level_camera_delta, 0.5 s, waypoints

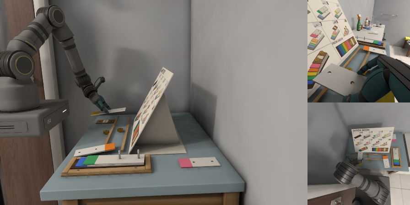R -216 244 1028, 66 75 2, 3 0 -100, 34, tips 13 7 105, 13 69 105, 5 38 53. Base. Camera 1101, -1 20 98, 100 3 0

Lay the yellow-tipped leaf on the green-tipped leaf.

R500500499500500500485t501522497i502478496m500500500 B498426501
